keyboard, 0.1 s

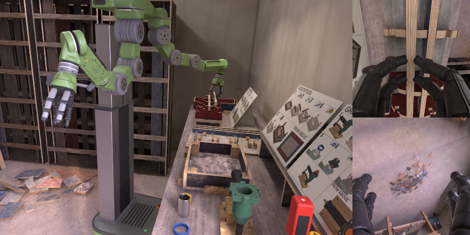R -357 232 734, -10 91 -41, 25 -38 -89, 126, tips 18 -74 147, 18 74 147, -18 74 147, -18 -74 147. L 326 370 1970, -14 99 1, -98 -14 12, 7, tips 19 10 145, 18 -13 146, -18 -13 146, -18 10 145. Base. Camera 571, 1 27 96, 100 -4 0

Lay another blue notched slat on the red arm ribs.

L> x7
